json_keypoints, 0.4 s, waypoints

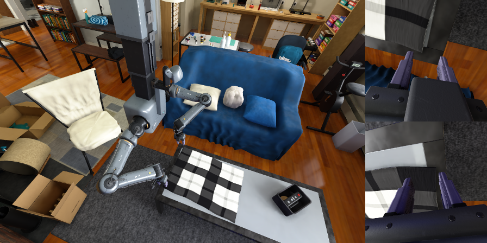R 276 -346 82, 17 0 -99, -98 -3 -17, 45. L 262 62 82, 17 0 -98, -98 -3 -17, 45. Base. Camera 523 -744 1310, -21 64 -74, 93 36 5
{"right": {"points": [255.2, -346.9, 200.2, 307.7, -345.3, 87.5, 243.8, -347.3, 76.4]}, "left": {"points": [241.6, 61.9, 200.2, 230.5, 61.4, 76.4, 294.4, 63.5, 87.7]}, "base": [0.0, 0.0, 0.000]}

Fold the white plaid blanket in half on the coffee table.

{"right": {"points": [256.0, -327.4, 134.6, 308.5, -329.7, 21.9, 244.6, -327.0, 10.9]}, "left": {"points": [273.1, 70.4, 135.0, 262.0, 70.9, 11.2, 325.8, 68.3, 22.4]}}
